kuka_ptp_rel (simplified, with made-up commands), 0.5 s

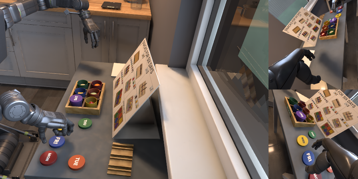R joints 43 85 -43 124 77 -48 6, 422 -307 37, 0 0 -100, 83 56 0, 69, tips 15 4 124, 24 89 126, 6 89 126, -10 40 66, -21 39 59. L joints 108 76 -91 107 107 -61 -22, 479 312 143, 1 0 -100, -64 77 -1, 64, tips 15 -7 124, 24 -86 125, 6 -86 125, -10 -40 66, -21 -39 59. Torso joints 181. Base. Camera 631 -865 641, 9 82 -56, 100 -5 8

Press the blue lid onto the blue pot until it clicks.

R: PTP_REL {A1 -1.90, A2 -0.82, A3 -1.32, A4 -0.78, A5 -2.58, A6 2.27, A7 0.26}
R: GRIP(59.8)
R: SET_thumb({thumb_x -0.1, thumb_y 5.3, thumb_z 0.0})
R: SET_index({index_x 0.0, index_y -3.2, index_z 0.0})
R: SET_middle({middle_x 0.0, middle_y -6.5, middle_z 0.0})
L: PTP_REL {A1 -0.02, A2 -0.12, A3 0.04, A4 -0.17, A5 0.03, A6 -0.03, A7 -0.05}
L: GRIP(64.4)
